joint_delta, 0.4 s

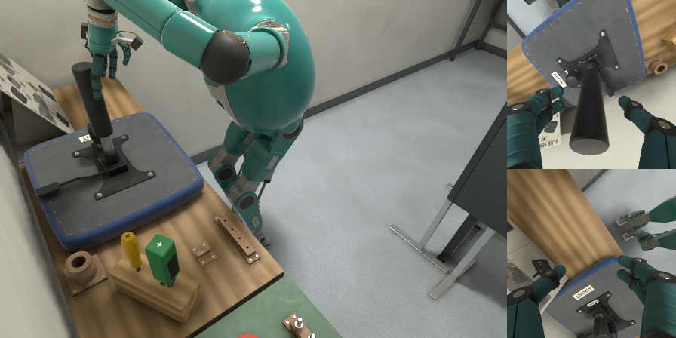R joints 86 63 -38 119 97 -112 -78, 418 -188 989, 0 0 -100, -89 46 0, 75, tips 0 -47 145, 12 46 147, -12 46 146. L joints 117 73 -64 107 -76 94 129, 491 168 1099, 22 -11 -97, 42 91 -1, 80, tips 0 49 146, 12 -48 147, -12 -48 146. Torso joints 426. Base. Camera 552 987 1523, -38 -63 -68, -87 49 4

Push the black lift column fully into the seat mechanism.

R500500500500500500500501t500499500i500500500m500501500 L499628528653569489538501t500500500i500500500m500500500 B500500500
